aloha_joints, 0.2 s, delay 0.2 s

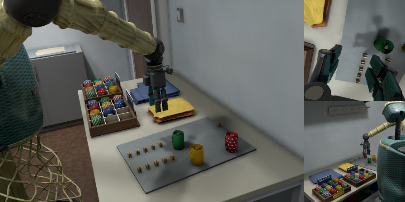R joints 126 28 46 104 117 62 39, 730 -106 173, 0 -1 -100, 31 -95 1, 62. Torso joints 636. Base. Camera 720 -1089 630, -1 91 -41, 100 -3 -9
[2.196, 0.495, 0.806, 1.822, 2.046, 1.079, 0.672, 0.55, 0.636, 0.000, 0.000, 0.000]

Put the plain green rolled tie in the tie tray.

[2.126, 0.546, 0.769, 1.693, 2.030, 1.086, 0.557, 0.55, 0.636, 0.000, 0.000, 0.000]
